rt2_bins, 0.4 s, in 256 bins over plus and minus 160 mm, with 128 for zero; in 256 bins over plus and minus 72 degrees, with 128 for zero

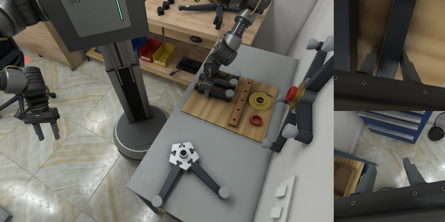R 412 -333 173, 55 -13 -82, -23 -97 0, 56. L 282 426 25, 0 0 -100, 74 -67 0, 46. Camera 896 90 884, -54 9 -83, 25 97 -7

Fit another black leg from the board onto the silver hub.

0 128 128 128 128 128 128 126 128 128 131 128 128 128 208
